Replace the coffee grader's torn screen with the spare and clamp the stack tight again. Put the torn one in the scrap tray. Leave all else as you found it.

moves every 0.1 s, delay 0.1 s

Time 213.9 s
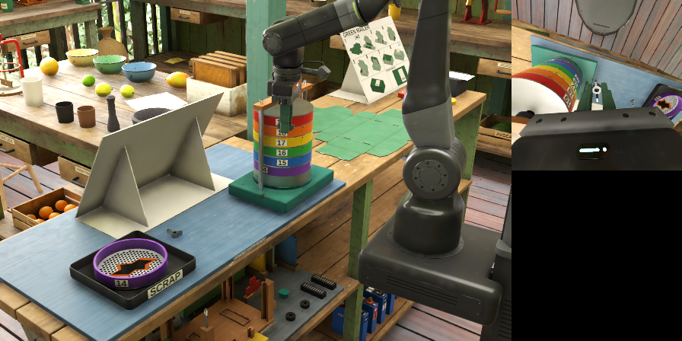C525 R519636603499600500473499404016e583531555

R515472545500494499500
R514475547501494499500
R513479549501494500500
R513482551501495500500
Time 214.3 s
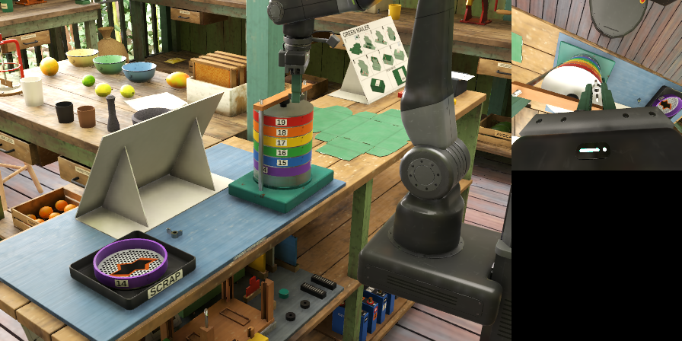C525 R526624623500600500483500402016e584531558

R512485551501495499500
R510487549500494499500
R509491545500494500500
R509495541501495500500
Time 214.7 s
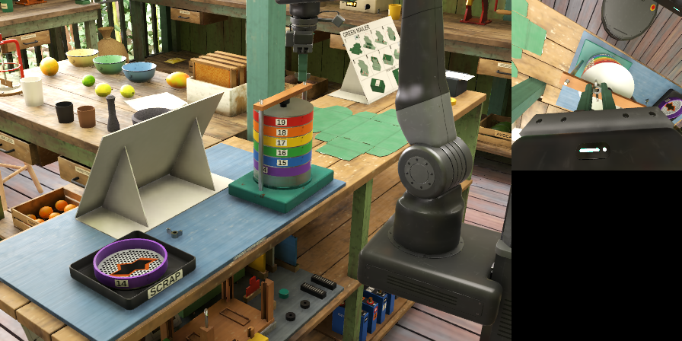C525 R531618645500600499491499400016e578533568

R507498533501496500500
R505502525501497500500
R502507513501498500500
R501509503
